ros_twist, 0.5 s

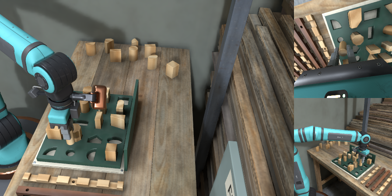R 467 -275 115, 0 1 -100, 4 100 1, 24. Camera 695 -863 791, 0 75 -67, 100 3 4

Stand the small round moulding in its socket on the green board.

twist: {linear: {x: -0.003, y: -0.008, z: -0.044}, angular: {x: 0.00, y: 0.00, z: 0.00}}
gripper: {position: 0.000}
